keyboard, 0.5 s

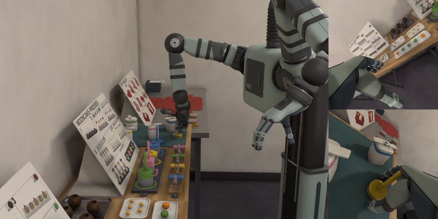R 56 619 1811, -23 97 9, 34 -1 94, 58, tips 13 4 104, 20 75 105, 6 75 105, -8 34 55. L 271 352 954, 0 100 0, 97 0 25, 81, tips 13 10 103, 18 -89 104, 3 -89 105, -11 -90 102. Base. Camera 625, 0 26 96, 100 2 0

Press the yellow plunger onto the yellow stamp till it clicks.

R> f1 x14 thumb 0 7 1 index 0 -9 0 middle 0 -6 0
